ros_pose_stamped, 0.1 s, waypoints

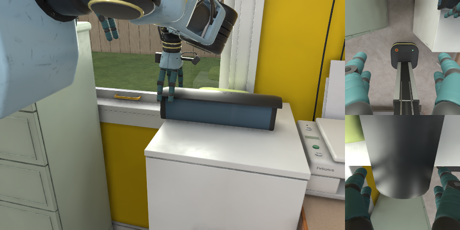R 603 -143 88, 3 5 -100, -100 0 -3, 112, tips 19 -66 131, 19 66 131, -19 66 131, -19 -66 131. L 444 35 285, 0 0 -100, 0 -100 0, 112, tips 19 66 131, 19 -66 131, -19 -66 131, -19 66 131. Camera -239 -380 383, 88 24 -40, 26 -96 0
right_pose: {position: {x: 0.6033, y: -0.1430, z: 0.0882}, orientation: {x: -0.707, y: 0.707, z: 0.005, w: 0.029}}
right_gripper: {position: 0.1117}
right_thumb: {thumb_x: 0.0186, thumb_y: -0.0659, thumb_z: 0.1311}
right_index: {index_x: 0.0186, index_y: 0.0658, index_z: 0.1312}
right_middle: {middle_x: -0.0186, middle_y: 0.0658, middle_z: 0.1312}
right_ring: {ring_x: -0.0186, ring_y: -0.0658, ring_z: 0.1312}
left_pose: {position: {x: 0.4438, y: 0.0347, z: 0.2851}, orientation: {x: -1.000, y: 0.000, z: 0.001, w: 0.001}}
left_gripper: {position: 0.1117}
left_thumb: {thumb_x: 0.0186, thumb_y: 0.0661, thumb_z: 0.1310}
left_index: {index_x: 0.0186, index_y: -0.0662, index_z: 0.1310}
left_middle: {middle_x: -0.0186, middle_y: -0.0662, middle_z: 0.1310}
left_ring: {ring_x: -0.0186, ring_y: 0.0662, ring_z: 0.1310}

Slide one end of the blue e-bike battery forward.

right_pose: {position: {x: 0.6042, y: -0.1423, z: 0.0713}, orientation: {x: -0.707, y: 0.707, z: 0.003, w: 0.030}}
right_thumb: {thumb_x: 0.0186, thumb_y: -0.0658, thumb_z: 0.1312}
right_index: {index_x: 0.0186, index_y: 0.0657, index_z: 0.1312}
right_middle: {middle_x: -0.0186, middle_y: 0.0657, middle_z: 0.1312}
right_ring: {ring_x: -0.0186, ring_y: -0.0657, ring_z: 0.1312}
left_pose: {position: {x: 0.4448, y: 0.0344, z: 0.2851}, orientation: {x: -1.000, y: 0.000, z: 0.001, w: 0.000}}
